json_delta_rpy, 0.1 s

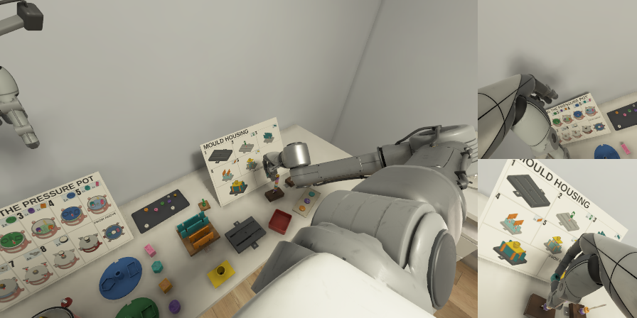R 393 -633 167, 5 -2 -100, 86 -50 5, 2, tips 18 38 121, 19 64 123, 7 49 68, -11 47 60. L 595 -82 604, 0 0 -100, -100 0 0, 104, tips 9 10 133, 25 -112 135, 6 -113 135, -11 -113 131. Base. Camera 107 -70 804, 47 -59 -66, -78 -62 0

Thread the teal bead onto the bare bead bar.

{"right": {"position": {"x": -8.2, "y": -22.1, "z": 0.7}, "rotation": {"roll": 0.2, "pitch": -0.1, "yaw": -2.0}, "grip": 0.00, "thumb": {"thumb_x": 0.0, "thumb_y": 0.0, "thumb_z": 1.0}}}
